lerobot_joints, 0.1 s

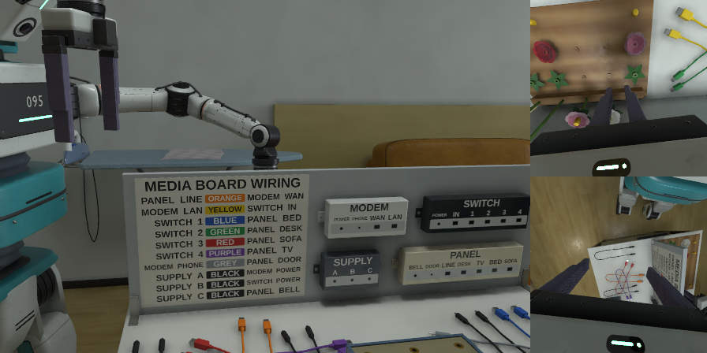R joints 141 38 -103 108 -47 97 -113, 342 -149 453, 0 0 -100, 0 100 0, 128. L joints 91 42 -108 72 103 -68 -42, 566 278 128, 4 -15 -99, 93 36 -1, 26. Torso joints 400. Base. Camera 692 -777 538, -12 97 -23, 99 13 2
{"right_j1.pos": 141.3, "right_j2.pos": 38.1, "right_j3.pos": -103.5, "right_j4.pos": 107.6, "right_j5.pos": -46.6, "right_j6.pos": 96.9, "right_j7.pos": -112.7, "right_grip.pos": 100, "left_j1.pos": 91.3, "left_j2.pos": 42.4, "left_j3.pos": -107.9, "left_j4.pos": 71.8, "left_j5.pos": 103.1, "left_j6.pos": -68.2, "left_j7.pos": -42.5, "left_grip.pos": 21, "t1.pos": 400.0, "forward.pos": 0.0, "left.pos": 0.0, "turn_left.pos": 0.0}

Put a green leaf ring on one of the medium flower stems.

{"right_j1.pos": 141.2, "right_j2.pos": 38.1, "right_j3.pos": -103.5, "right_j4.pos": 107.6, "right_j5.pos": -46.6, "right_j6.pos": 97.0, "right_j7.pos": -112.7, "right_grip.pos": 100, "left_j1.pos": 85.6, "left_j2.pos": 35.8, "left_j3.pos": -106.5, "left_j4.pos": 58.7, "left_j5.pos": 103.6, "left_j6.pos": -66.1, "left_j7.pos": -47.4, "left_grip.pos": 21, "t1.pos": 400.0, "forward.pos": -0.1, "left.pos": 0.1, "turn_left.pos": 0.0}
